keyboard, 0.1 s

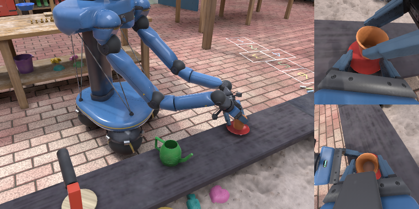R 453 757 1070, 69 68 23, 33 -1 -95, 65. L 446 811 1098, 19 61 -77, -97 1 -23, 80. Camera 849, 0 53 84, 100 -1 0

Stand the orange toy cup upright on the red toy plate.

R> x5
